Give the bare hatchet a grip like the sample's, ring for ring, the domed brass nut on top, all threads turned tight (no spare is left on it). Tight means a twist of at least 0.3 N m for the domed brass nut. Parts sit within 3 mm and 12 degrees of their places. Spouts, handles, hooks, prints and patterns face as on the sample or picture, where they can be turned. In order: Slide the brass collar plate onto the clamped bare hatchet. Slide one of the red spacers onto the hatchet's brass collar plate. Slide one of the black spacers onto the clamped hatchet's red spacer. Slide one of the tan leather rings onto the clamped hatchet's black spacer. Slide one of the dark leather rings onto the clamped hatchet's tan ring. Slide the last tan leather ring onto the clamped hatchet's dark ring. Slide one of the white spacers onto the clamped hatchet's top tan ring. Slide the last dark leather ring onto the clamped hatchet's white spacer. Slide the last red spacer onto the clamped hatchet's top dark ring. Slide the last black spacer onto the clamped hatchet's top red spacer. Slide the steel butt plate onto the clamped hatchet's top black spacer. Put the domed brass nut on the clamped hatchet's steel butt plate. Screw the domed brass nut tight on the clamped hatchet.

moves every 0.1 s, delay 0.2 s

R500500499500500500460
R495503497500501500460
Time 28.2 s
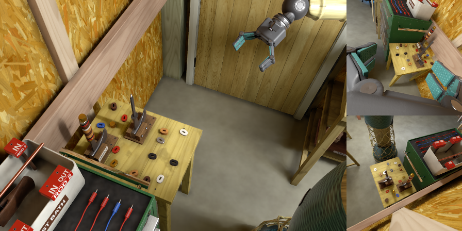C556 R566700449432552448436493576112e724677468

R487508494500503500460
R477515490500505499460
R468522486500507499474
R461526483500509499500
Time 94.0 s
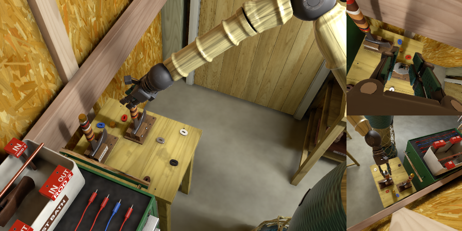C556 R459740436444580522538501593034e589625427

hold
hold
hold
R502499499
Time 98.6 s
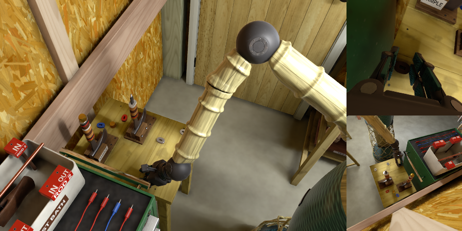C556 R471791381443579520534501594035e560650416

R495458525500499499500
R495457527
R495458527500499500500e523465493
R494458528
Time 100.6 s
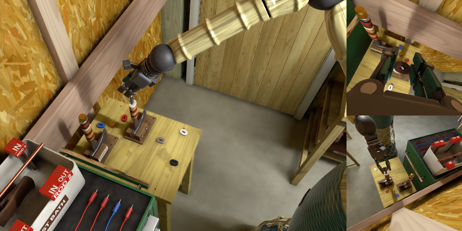C556 R459722436441579518530501595035e600622434

R500503500500498500500
R500506500500497500500
R500508500
R500508499500499500500
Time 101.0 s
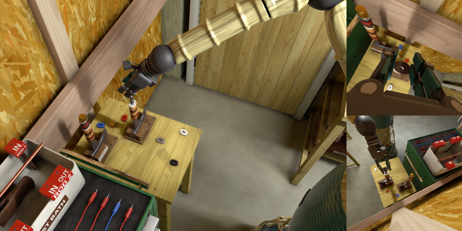C556 R459723436441579517528501596035e600623435

R500508499
R500510500
R500511500
R500510500
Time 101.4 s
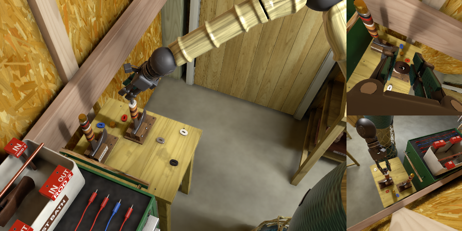C556 R459727436441579516527501596035e599624436

R500513500
R500516500
R500518500
R500515500
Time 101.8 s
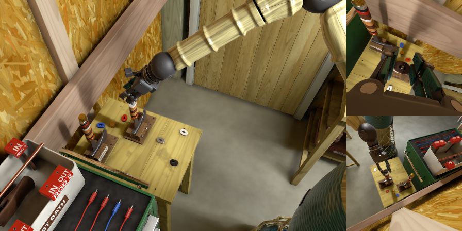C556 R459733436441579516527501596035e596626435

R500511499
R500507499
hold
hold
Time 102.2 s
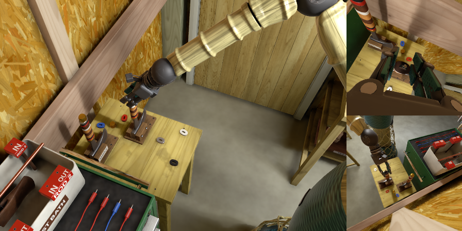C556 R459738436441579516527501596035e594627433

R500501500500500500514
hold
hold
R500500500
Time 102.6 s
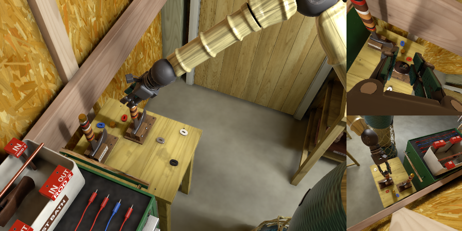C556 R459738436441579516527501596049e593627433

R503496500
R507488499e509492499
R512478500e518488504
R518468502500499499500e529489512
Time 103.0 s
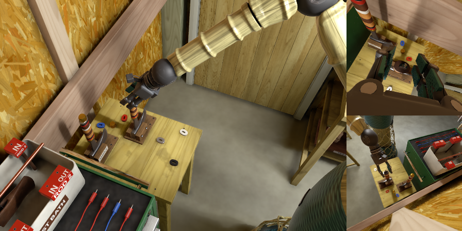C556 R461736436441579516527501596049e595625433

R519469508500497498500e532496521
R516478514499496498500e529506527
R508492521499495497500
R501506527499493496500
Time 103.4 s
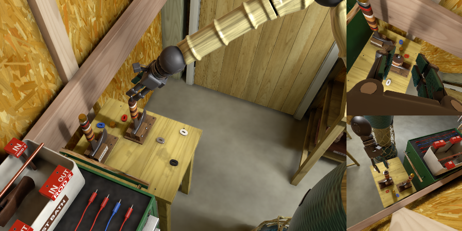C556 R468724439441580514524501597049e608623441

R494519530499492495500
R488531530499491495500
R482539524499491496500
R480543518500491497500
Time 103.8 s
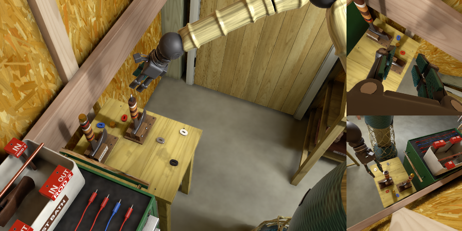C556 R467731452446584506513500599049e609639455

R479544512500491497500
R479545507500491497500
R479546504501492498500
R479547500501492498500
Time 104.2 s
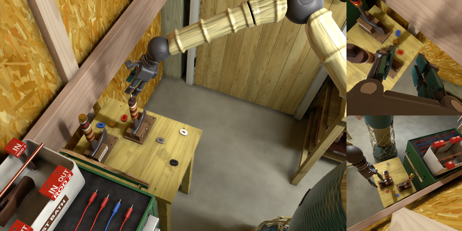C556 R458751459451587499499501600049e599661462

R480546497500492498500e473539496
R480547495500493499500e475538494
R481546494501493499500
R483544493501493499500
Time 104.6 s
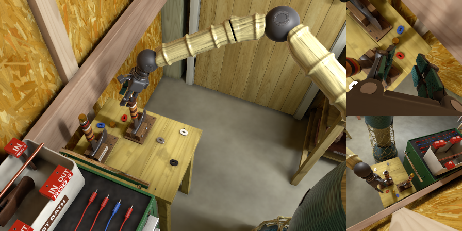C556 R449772459454589493487501599049e588679461

R486536493501494500500
R491526495501496500500
R495513497501498500500
R498505498500499500500
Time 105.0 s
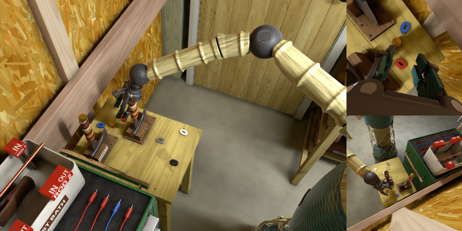C556 R443788456456589490478500598049e580694458

hold
hold
R501505500
R501511500
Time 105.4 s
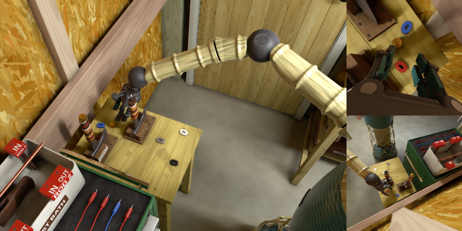C556 R442789456456589490477500597049e579695458

R500514500
R500513500
R500508500
hold
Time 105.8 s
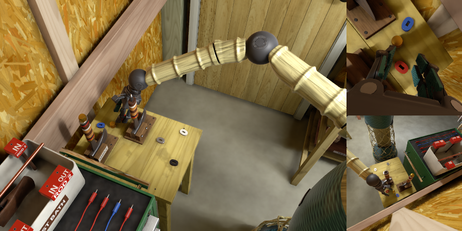C556 R442795456456589490477500597049e579698457

hold
R500500499500500500481
hold
hold
